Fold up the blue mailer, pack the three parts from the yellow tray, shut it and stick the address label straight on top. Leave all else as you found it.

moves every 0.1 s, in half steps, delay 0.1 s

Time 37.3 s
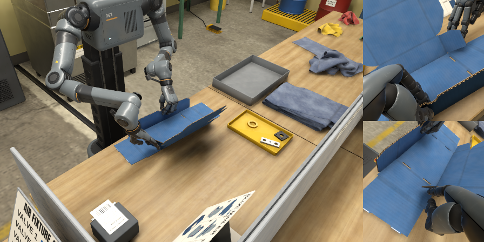C541 R461733465473594479575534557042t528582592i532631609m506651603r478643598e383679503 L490740533479597488439497579000t518468623i523454623m506453622r487453619e492707649

R512504573501518499500i501504496m500507491
R518524573503516500500i501504496m500506493
R536536565501518501500m500503495
R551536551501520501500m500504495
R546528536501516501500i501504496m500501498
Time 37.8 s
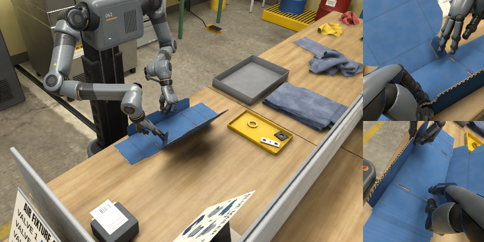C541 R468739484469594485584534541048t528582592i532634607m506660592r478644598e382686509 L490740533479597488439497579000t518468623i523454623m506453622r487453619e492707649

R531518523500508500500m500496505r500501499
R512506508i501504496m500498503r500501498
R493496496500498500500t500500501i501504496r500501498
R464482481500494500500i501504496m500502497
R439474469500494500500i500504496m500501499
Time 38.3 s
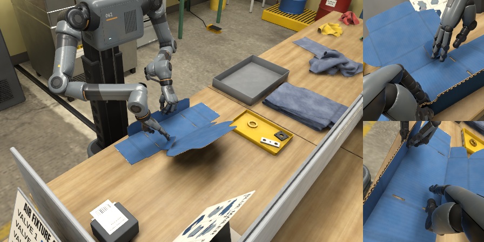C541 R465737483470594484584534542048t528582593i533638602m506655599r478645596e381686509 L490740533479597488439497579000t518468623i523454623m506453622r487453619e492707649

R433484464501508501500i500504496r500500501
R437496465501524501500i500504496
R439502477499530501500i500504496m500499500
R437502495496530502500i500504495m500499501r500499501
R430502512493528505500m500498502
